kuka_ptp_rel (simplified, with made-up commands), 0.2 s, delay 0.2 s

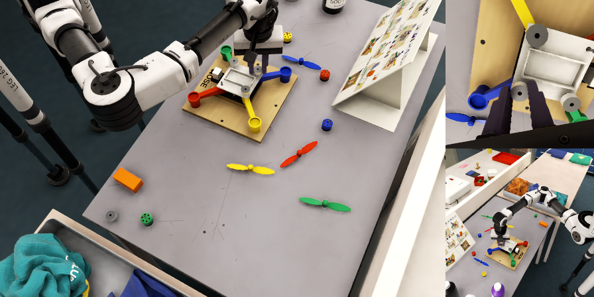R joints 35 95 -89 112 95 -89 140, 666 169 89, 0 0 -100, -88 -47 0, 21. Torso joints 538. Base. Camera 965 -440 896, -29 40 -87, 87 48 -7

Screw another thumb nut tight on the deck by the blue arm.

PTP_REL {A1 -0.05, A2 0.50, A3 -0.30, A4 -0.12, A5 0.48, A6 0.35, A7 5.88}
GRIP(35.6)
